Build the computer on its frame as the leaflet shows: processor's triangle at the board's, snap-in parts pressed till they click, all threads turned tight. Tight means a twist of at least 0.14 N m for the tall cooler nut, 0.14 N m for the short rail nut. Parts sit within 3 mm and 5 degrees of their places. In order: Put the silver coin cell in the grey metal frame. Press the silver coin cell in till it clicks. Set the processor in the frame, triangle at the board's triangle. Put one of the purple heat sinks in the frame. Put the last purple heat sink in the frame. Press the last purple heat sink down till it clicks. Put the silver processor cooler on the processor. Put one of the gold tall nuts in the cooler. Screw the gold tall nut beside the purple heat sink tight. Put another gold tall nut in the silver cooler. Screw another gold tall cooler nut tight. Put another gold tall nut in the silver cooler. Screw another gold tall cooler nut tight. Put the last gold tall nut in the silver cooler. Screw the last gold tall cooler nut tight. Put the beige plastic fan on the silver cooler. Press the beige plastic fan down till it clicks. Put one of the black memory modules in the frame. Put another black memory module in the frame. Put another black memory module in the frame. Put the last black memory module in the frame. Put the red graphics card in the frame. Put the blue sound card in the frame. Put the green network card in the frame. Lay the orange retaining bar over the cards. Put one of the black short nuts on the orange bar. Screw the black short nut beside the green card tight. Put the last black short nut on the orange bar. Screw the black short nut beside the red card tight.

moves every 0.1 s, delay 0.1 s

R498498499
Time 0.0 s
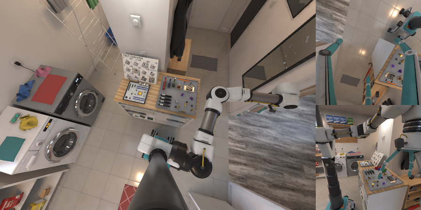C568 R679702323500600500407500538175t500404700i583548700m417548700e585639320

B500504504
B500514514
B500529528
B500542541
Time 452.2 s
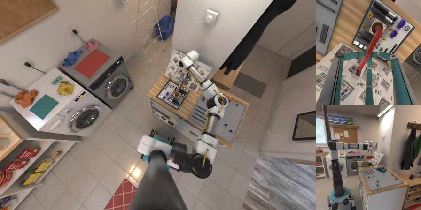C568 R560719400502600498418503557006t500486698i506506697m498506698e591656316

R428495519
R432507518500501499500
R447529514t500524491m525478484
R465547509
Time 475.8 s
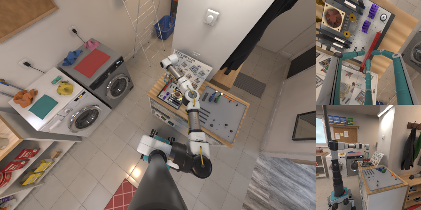C568 R533738410500600493423504564020t500483699i514508698m486508698e559658325

R568492476501498501500e576495480
R571496475501498501500i501501501
R571497475501498500500
R572498476501498500500
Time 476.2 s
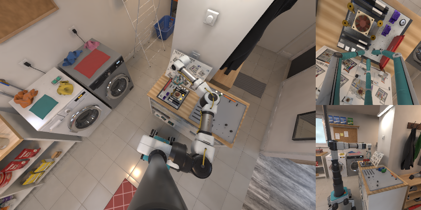C568 R554735402499600495422502562027t500480700i517510699m483510700e587656318

R571498477501498500500e552499469
R571498477501498500500e547498469
R571498477501498499500e543497467
R571499476501498499500e539499468
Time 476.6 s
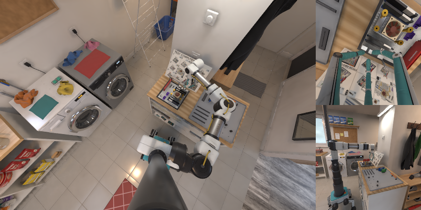C568 R580734394499600497421501561027t500480700i517510700m483510700e606656307

R571498476e535500467
R571498476501499499500e532500468
R571498477502499499500e529500470
R571499477502498499500e526500470
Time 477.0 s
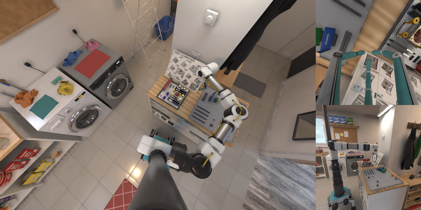C568 R605734386500600499419500559027t500480700i517510700m483510700e619655296

R571498477
R570499477502498500500
R564503479
R554509482501498499500
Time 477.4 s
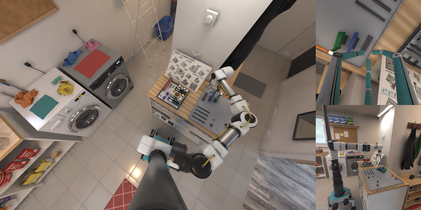C568 R630734378500600501418499557027t500480700i517510700m483510700e628655285

R538515487
R520520493e500508499
R507519497
R500512499
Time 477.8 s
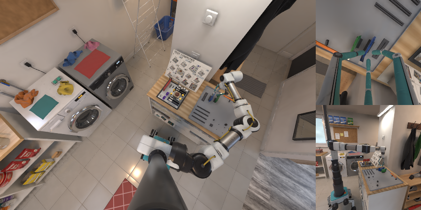C568 R645739374500600502417499556027t500480700i517510700m483510700e630658281

hold
hold
hold
hold
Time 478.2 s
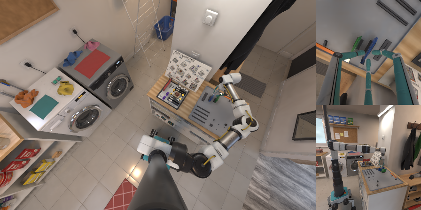C568 R646743374501600502417499556027t500480700i517510700m483510700e630659281

hold
R498498500
R498498501
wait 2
R498499500
hold
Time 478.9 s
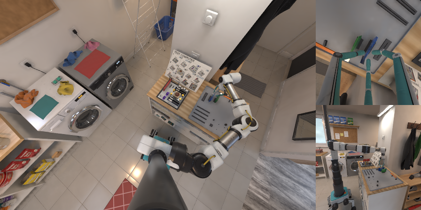C568 R646743374501600502417499556027t500480700i517510700m483510700e630659282

hold
R498503499
R498508500
R499513500
R499515501
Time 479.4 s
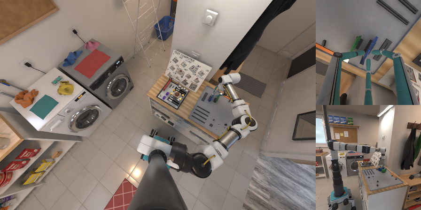C568 R646745374501600502417499556027t500480700i517510700m483510700e629660282

R499514501
R498511500500500500500
hold
R498502499
